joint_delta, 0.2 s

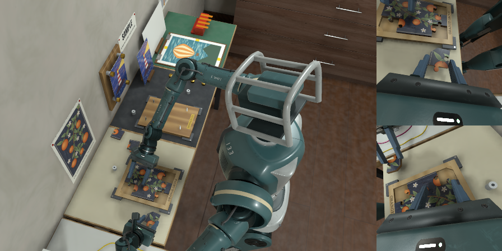R joints 88 13 -136 83 31 9 -123, 474 57 43, 13 74 -66, 98 -17 0, 58. L joints 79 63 -124 97 -33 43 -110, 360 216 40, -11 -74 -66, -99 14 0, 48. Torso joints 448. Base. Camera 106 626 1391, 14 -55 -83, -96 -28 2

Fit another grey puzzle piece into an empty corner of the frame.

R443596605552498364487500 L504522498564505363591492 B500500500
